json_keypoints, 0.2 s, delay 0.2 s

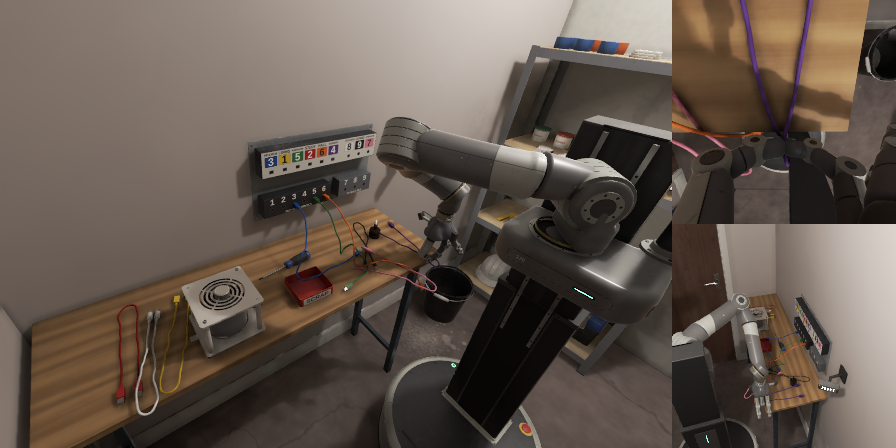R -38 -343 832, 2 0 -100, -100 10 -2, 0, tips 0 -10 158, 30 126 155, 0 7 160, -30 124 157. Base. Camera 845 128 1562, -55 -63 -55, -78 62 7
{"arm": {"points": [-40.5, -343.4, 951.9, -27.6, -344.4, 832.2, -47.5, -342.5, 831.7], "thumb": [0.0, -9.7, 158.4], "index": [30.3, 126.5, 155.3], "middle": [0.0, 7.3, 160.4], "ring": [-30.3, 124.5, 157.2]}, "base": [0.0, 0.0, 0.000]}

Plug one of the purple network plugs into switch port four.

{"arm": {"points": [-64.8, -327.7, 955.8, -29.4, -331.0, 840.8, -48.9, -329.1, 836.5], "thumb": [0.0, 12.1, 143.4], "index": [30.3, 126.6, 154.9], "middle": [0.0, -26.4, 134.7], "ring": [-30.3, 126.7, 155.0]}, "base": [-0.1, 0.0, 0.000]}
